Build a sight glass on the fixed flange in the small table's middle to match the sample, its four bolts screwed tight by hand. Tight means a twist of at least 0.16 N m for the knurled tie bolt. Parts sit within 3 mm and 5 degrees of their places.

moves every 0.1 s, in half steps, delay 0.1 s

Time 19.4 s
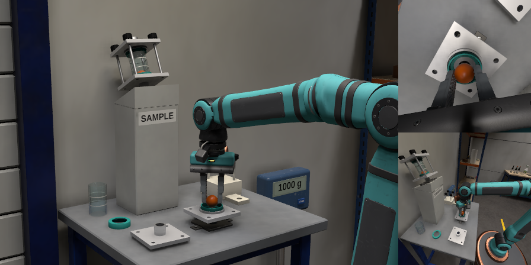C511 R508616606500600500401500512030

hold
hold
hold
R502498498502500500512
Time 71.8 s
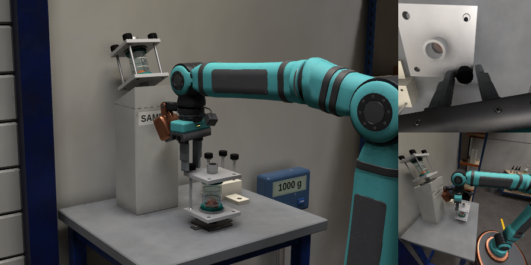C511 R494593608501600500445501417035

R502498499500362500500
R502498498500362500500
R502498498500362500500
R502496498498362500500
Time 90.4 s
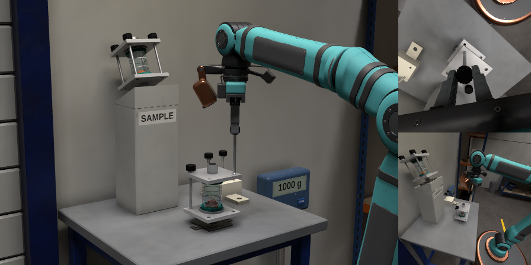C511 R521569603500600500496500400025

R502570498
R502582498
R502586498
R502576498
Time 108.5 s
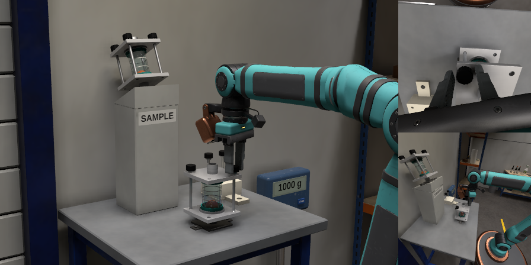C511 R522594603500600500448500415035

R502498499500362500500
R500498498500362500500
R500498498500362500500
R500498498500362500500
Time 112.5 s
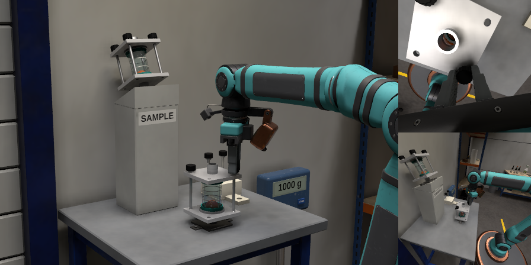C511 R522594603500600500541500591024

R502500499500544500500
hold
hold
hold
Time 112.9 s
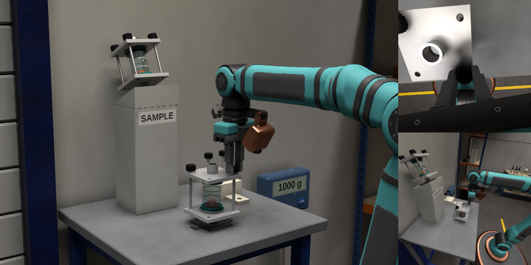C511 R522594603500600500571500570024

R501500499501456501511
R501500499500410500500
R501500499501376499500
R502498499502364499500
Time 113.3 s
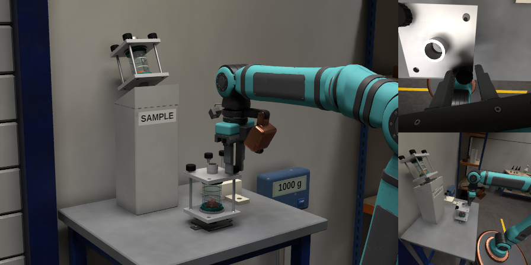C511 R522594603500600500556500583035

R501496497502362499500
R502496498500362500500
R500498498500362500500
R500498498500362500500
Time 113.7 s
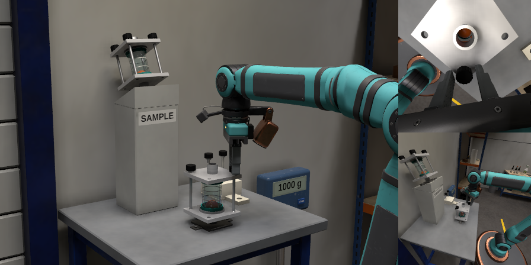C511 R522594603500600500481500598035

R501498498500362500500
R501498498500362500500
R501498499500362500500
R501498497500362500500
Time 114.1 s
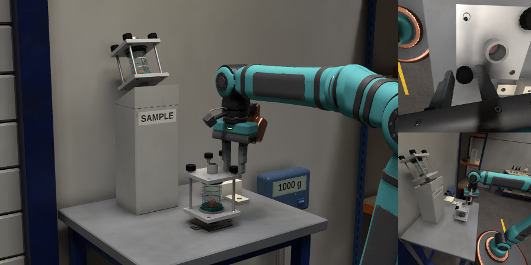C511 R522594603500600500416500555035

R501498497503362501500
R502498498502362500500
R502498498500362500500
R500498498500362500500
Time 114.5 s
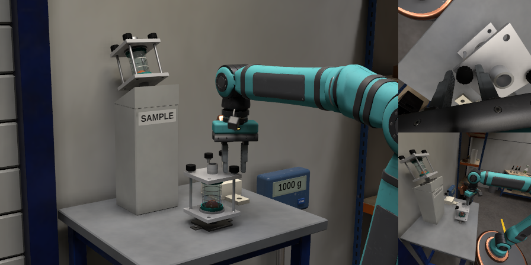C511 R522594603500600500402500478035

R501498498500362500500
R501498498500362500500
R501498499500362500500
R502498499500362500500
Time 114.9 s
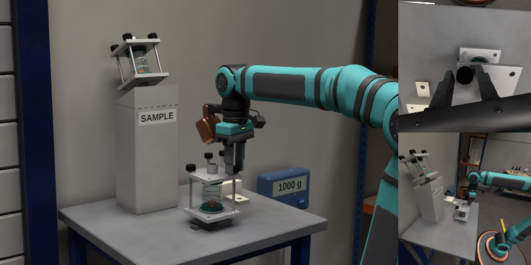C511 R522594603500600500448500415035

R502498499500362500500
R502498498500362500500
R500498498500362500500
R500498498500362500500
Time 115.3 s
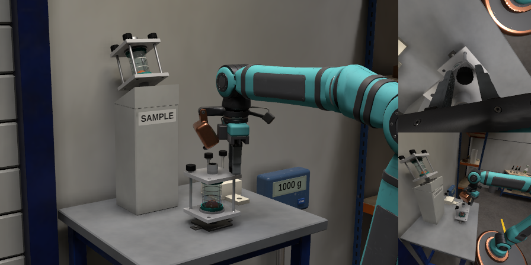C511 R522594603500600500525500403035

R501498498500362500500
R501498498501362498500
R500498497500362497500
R501498497501362497500
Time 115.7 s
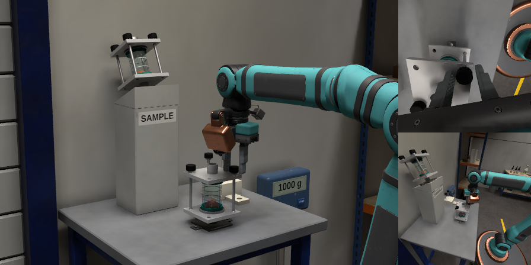C511 R522594603499600500587501450035

R499498498499364498465
R500498500500418500500
R500498500500504500500
R502498498500580500500
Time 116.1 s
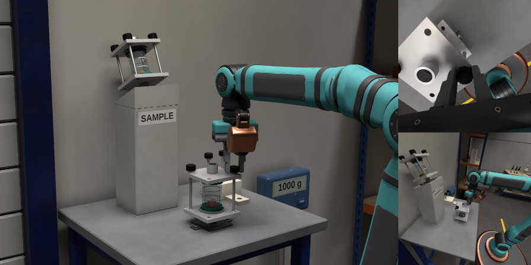C511 R522594603500600500598500521025

R502498498500622500500
R502498498500638502500
R502498500500642502500
R502498499501644502500
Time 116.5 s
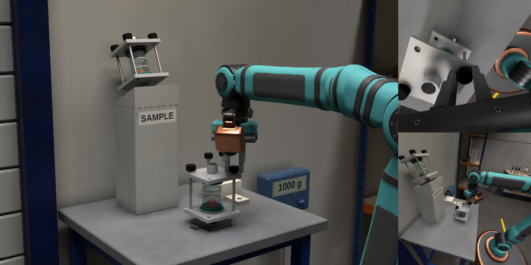C511 R522594603500600500595500468025

R502498499501644502500
R501498499501642501500
R503498500500642503500
R503498499501642503500
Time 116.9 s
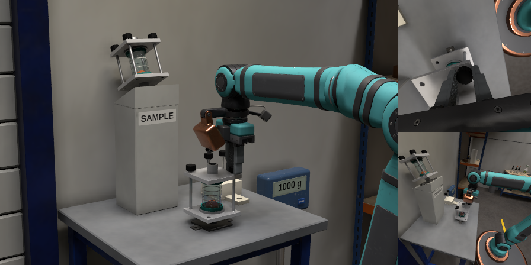C511 R522594603501600500541500409025

R502498498502642502500
R502498498500642500500
R502498500500640500500
R502498499500640500500
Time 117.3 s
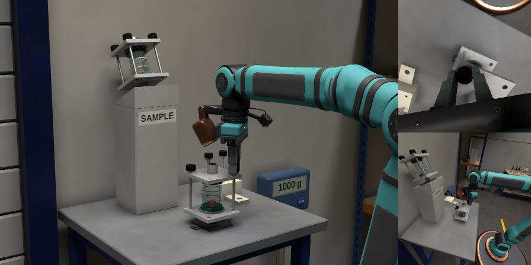C511 R522594603500600500462500408025

R502498499501640502500
R501498499501642501500
R503498499500642500500
R503498499500640500500
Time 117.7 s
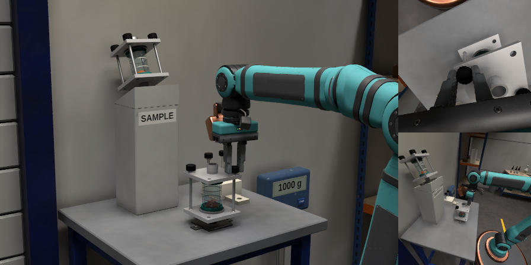C511 R522594603500600500407500464025

R502498498500640500500
R502498498500640500500
R502498500500640500500
R502500499500640500500
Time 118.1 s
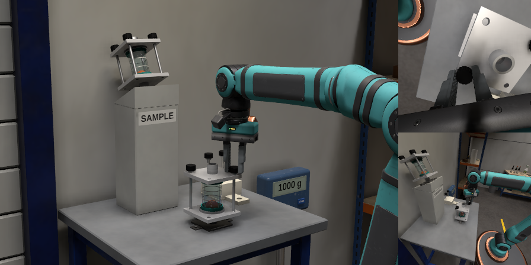C511 R522594603500600500410500544025

R502500499500640500500
R501500498500640500500
R501500498500640500500
R503500499500640500500
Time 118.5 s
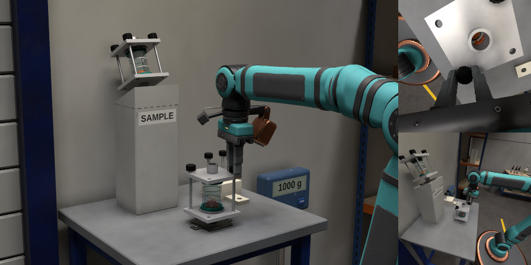C511 R522594603500600500470500595025

R502500498500640500500
R502500500500612500500
R502498499500570500500
hold
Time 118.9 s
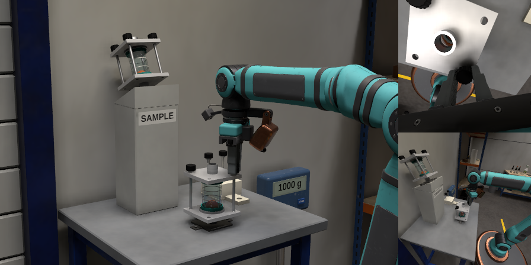C511 R522594603500600500544500590025

hold
hold
hold
R502498499503502501511
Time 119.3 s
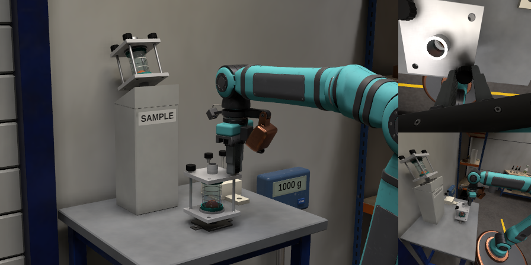C511 R522594603500600500556500583025

hold
hold
R501498497500500500500
hold
hold
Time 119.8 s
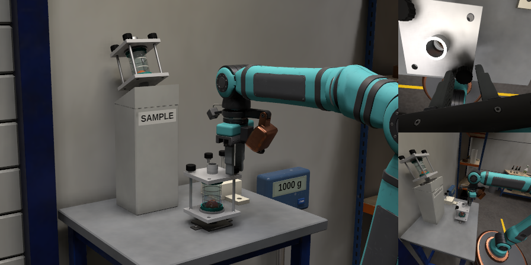C511 R522594603500600500557500582036

R502482499
R502464503500496500500
R503448525500480500500
R505442553500458500500
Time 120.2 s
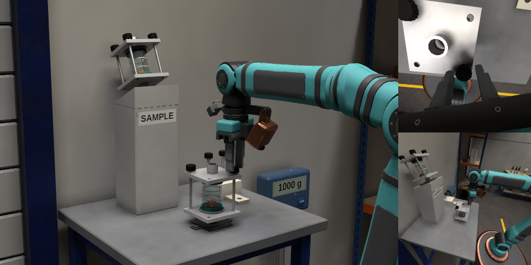C511 R522591604500600500556500583036

R501458594500432500500
R500478628500412500500
R492498649500398500500
R484506658502392499507
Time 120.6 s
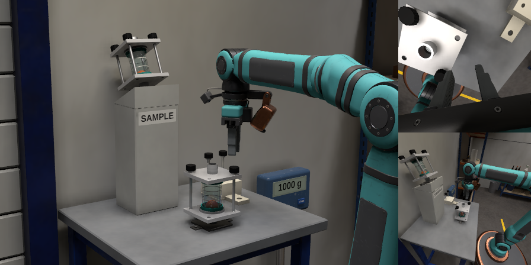C511 R522585620500600500520501598036

R475510658502390500500
R466510657502388498500
R457510655502386498500
R449510649503386499500
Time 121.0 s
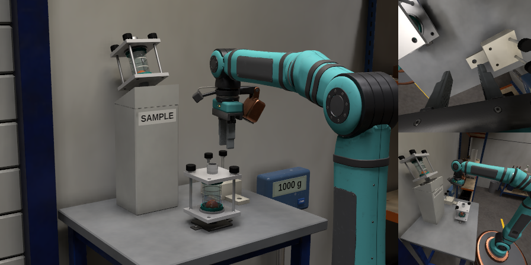C511 R518586646500600499457501590043

R446512630502392501500
R450516609502402501500
R462520574501422501500
R474522544503442501500
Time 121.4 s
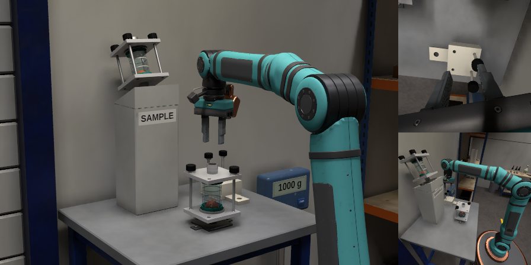C511 R509589668500600499413501550043

R488516520503466501500
hold
hold
hold
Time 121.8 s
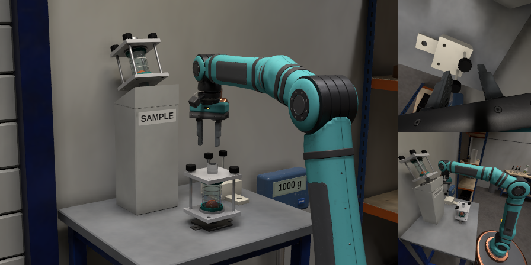C511 R506592672500600500405500532043

R501498497500500500500
hold
R501504497
R502514499
R502528499
R502540499
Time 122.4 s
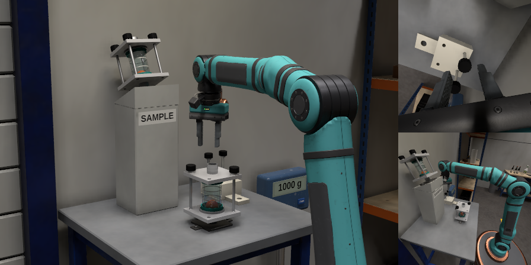C511 R506593672500600500405500531043

R500542500
R500536500
R501524497
R501512497
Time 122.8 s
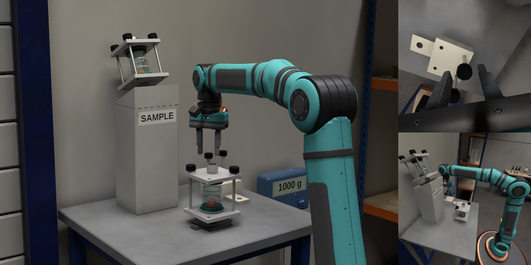C511 R506600672500600500405500531043

hold
hold
hold
R502498499500500500460
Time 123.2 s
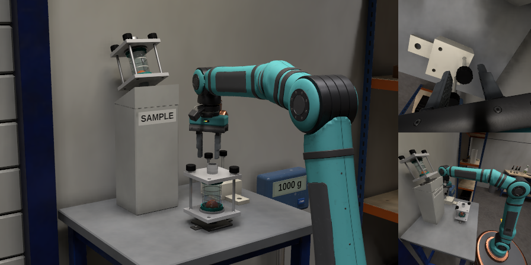C511 R506601672500600500405500531043

R502498499500500500460
R502496499500500500466
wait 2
R501498497
hold
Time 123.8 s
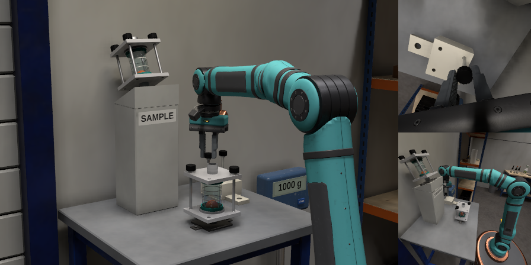C511 R506601672500600500405500531025

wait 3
R501482497
R501462497
R501430497
R503404495500496500500
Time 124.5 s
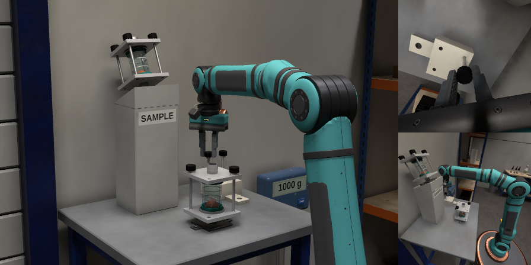C511 R506599672500600500405500531025

R511384475500482500500
R521378449500466500500
R530392414500442500500
R536414384500424500500
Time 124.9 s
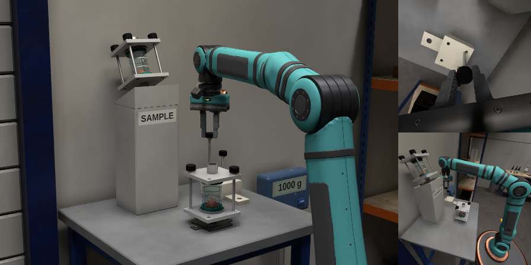C511 R507583669500600500403500523025

R536438365500408500500
R533452359500398500500
R524462364498392500500
R514466374498390499500
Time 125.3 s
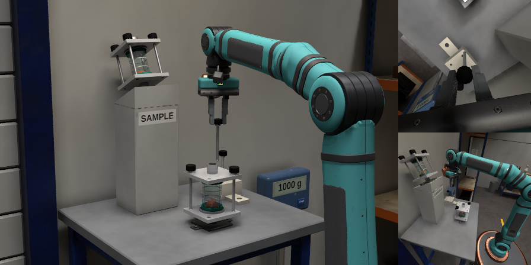C511 R513570649500600501403500475025

R502468385498388499500
R492470397498388499500
R483474414500388500500
R475480433500392500500
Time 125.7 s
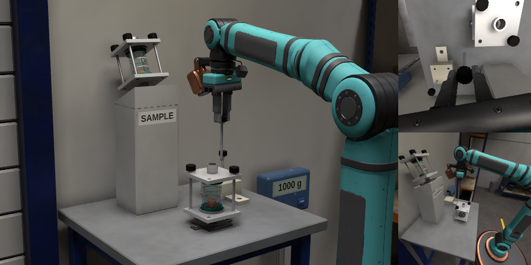C511 R514565629500600501438501422025

R477494455498410501500
R482508475498432501500
R491510488498460500500
R495506495500480500500
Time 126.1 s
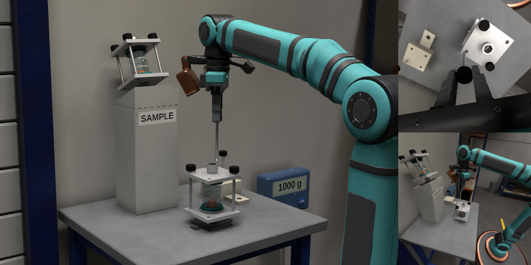C511 R510564620500600500488500401025

hold
hold
hold
R502504498
